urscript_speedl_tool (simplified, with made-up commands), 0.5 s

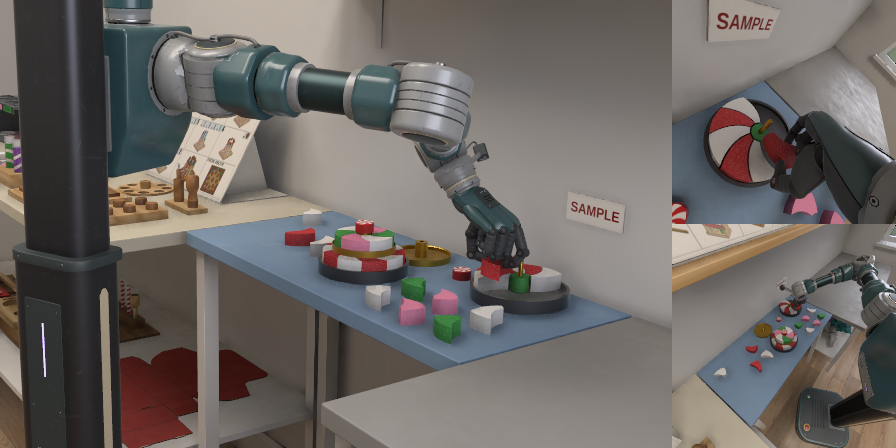R 274 446 1505, 3 100 5, 77 1 -64, 15, tips 17 26 107, 17 66 108, 7 45 62, -10 42 56, -22 42 51. Base. Camera 1307, 1 24 97, 100 -3 0

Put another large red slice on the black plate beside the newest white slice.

speedl(in_tool([-0.006, -0.002, 0.026, 0.00, 0.03, -0.07]), a=5)
rq_move(255)
set_thumb([0.000, 0.000, 0.000])
set_index([0.000, 0.000, 0.000])
set_middle([0.000, 0.000, 0.000])
set_ring([0.000, 0.000, 0.000])
set_little([0.000, 0.000, 0.000])
set_base([0.000, 0.000, 0.000])
